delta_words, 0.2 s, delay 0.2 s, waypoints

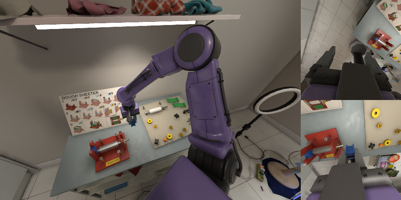R -111 508 371, 1 100 0, 94 -1 35, 25. L -559 242 83, 0 100 0, 74 0 67, 94. Base. Head -42 42. Camera 717, 0 67 74, 100 0 0

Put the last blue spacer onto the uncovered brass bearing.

R left 67 down 10 near 55 cw 1 close 25 L right 1 B500500500 E500500
